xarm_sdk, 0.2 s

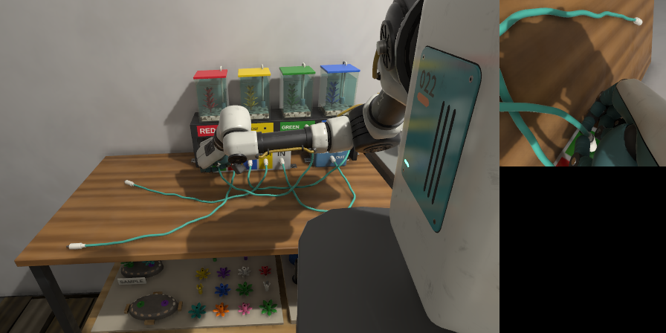R 398 -564 28, -8 -66 -74, 95 18 -26, 0, tips 18 37 105, 19 55 106, 6 44 71, -10 40 64, -21 39 57. Base. Camera 172 208 466, 15 -87 -48, -99 -15 -4
arm.set_servo_cartesian([397.8, -564.0, 27.9, -160.6, 38.0, 112.8])
arm.set_gripper_position(0)
arm.move_thumb(17.6, 36.8, 104.5)
arm.move_index(18.9, 54.8, 106.5)
arm.move_middle(6.5, 43.7, 71.2)
arm.move_ring(-9.7, 40.0, 63.6)
arm.move_little(-21.2, 39.2, 57.4)
base.move(0.0, 0.0, 0.0)

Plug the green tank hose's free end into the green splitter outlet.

arm.set_servo_cartesian([398.0, -565.0, 28.2, -160.6, 38.0, 112.9])
arm.move_thumb(18.5, 43.9, 100.8)
arm.move_index(19.9, 47.5, 102.3)
arm.move_middle(6.5, 43.8, 68.9)
arm.move_ring(-9.8, 40.0, 61.5)
arm.move_little(-20.2, 40.2, 54.4)
